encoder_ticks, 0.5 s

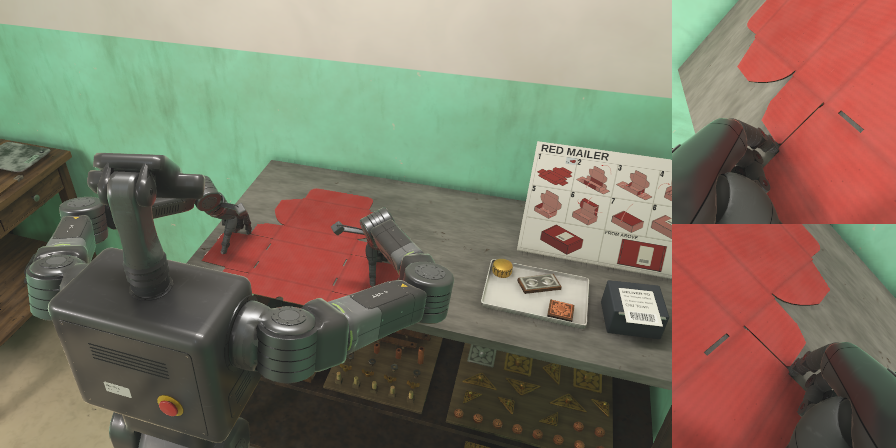R joints 75 35 -86 72 62 -54 35, 615 -201 857, -11 -2 -99, 98 16 -11, 72, tips 15 -12 123, 15 106 123, 6 44 75, -10 40 66, -22 39 60. L joints 75 35 -86 71 62 -54 33, 617 208 857, -11 3 -99, -98 17 11, 72, tips 15 12 123, 14 -105 124, 6 -44 74, -10 -40 66, -21 -39 60. Torso joints 316. Base. Camera -594 -537 1944, 75 28 -60, 33 -95 -3
2901,2445,1065,2866,2748,1432,2445,72,15,-12,123,15,106,123,6,44,75,-10,40,66,-22,39,60,2898,2449,1072,2857,2757,1436,2420,72,15,12,123,14,-105,124,6,-44,74,-10,-40,66,-21,-39,60,316,0,0,2048

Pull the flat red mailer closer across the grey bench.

2878,2584,1059,3078,2697,1412,2531,72,15,-12,123,16,104,124,6,44,75,-11,40,66,-22,39,60,2888,2515,1046,3072,2668,1383,2589,71,15,12,123,16,-104,124,6,-44,75,-10,-41,66,-21,-39,60,316,0,0,2048
